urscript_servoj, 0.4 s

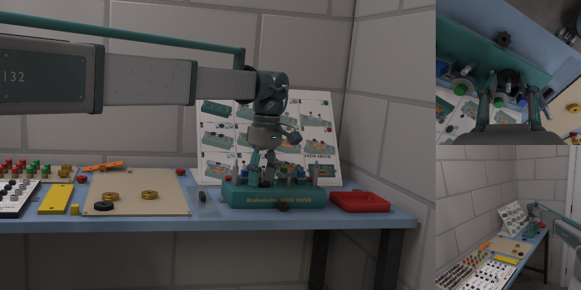R joints 49 88 184 184 0 -89 -79, 588 -628 53, 0 0 -100, -50 86 0, 45. Torso joints 679. Base. Camera -416 -306 331, 96 -20 -19, -19 -98 6
servoj([0.8618, 1.5439, 0.184, 0.184, -0.0028, -1.5465, -1.3874])
rq_move(136)
set_torso([0.679])
set_base([0.000, 0.000, 0.0000])

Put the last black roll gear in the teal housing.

servoj([0.8577, 1.6132, 0.182, 0.182, -0.0026, -1.6159, -1.2833])
rq_move(123)
